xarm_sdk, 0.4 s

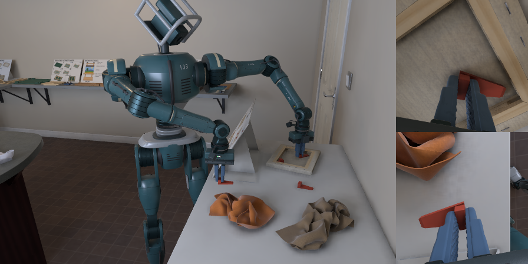R 367 133 66, 0 -1 -100, -41 -91 1, 11. L 181 617 18, 0 0 -100, 0 100 0, 12. Base. Camera 1338 -196 649, -91 23 -35, 26 97 -3
right.set_servo_cartesian([367.1, 133.4, 66.1, 179.6, -0.3, -24.4])
right.set_gripper_position(83)
left.set_servo_cartesian([180.9, 617.4, 18.0, 179.8, -0.2, -179.9])
left.set_gripper_position(92)
base.move(0.0, 0.0, 0.0)

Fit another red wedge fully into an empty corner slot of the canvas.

right.set_servo_cartesian([367.4, 134.1, 66.3, 179.5, -0.3, -24.4])
right.set_gripper_position(0)
left.set_servo_cartesian([180.5, 624.3, 23.7, 180.0, -0.3, -179.9])
left.set_gripper_position(85)
base.move(-0.1, 0.0, 0.0)
